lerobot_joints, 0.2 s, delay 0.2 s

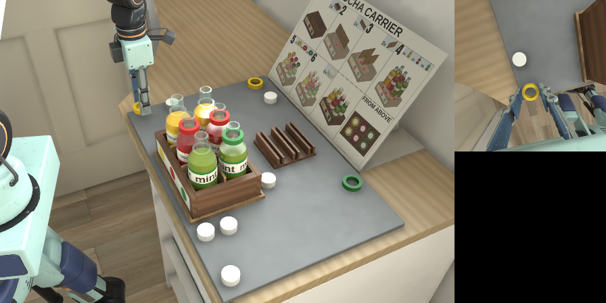R joints -63 29 -6 114 4 38 37, 262 376 57, 0 0 -100, 31 -95 0, 40. Torso joints 399. Base. Camera 355 -557 738, 9 73 -68, 99 -12 0
{"j1.pos": -63.2, "j2.pos": 28.6, "j3.pos": -5.7, "j4.pos": 113.9, "j5.pos": 4.4, "j6.pos": 38.0, "j7.pos": 36.5, "grip.pos": 29, "t1.pos": 398.8, "forward.pos": 0.0, "left.pos": 0.0, "turn_left.pos": 0.0}

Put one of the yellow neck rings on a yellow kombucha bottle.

{"j1.pos": -60.4, "j2.pos": 16.3, "j3.pos": -7.1, "j4.pos": 113.1, "j5.pos": 2.4, "j6.pos": 51.1, "j7.pos": 34.0, "grip.pos": 23, "t1.pos": 398.8, "forward.pos": 0.0, "left.pos": -0.1, "turn_left.pos": 0.0}
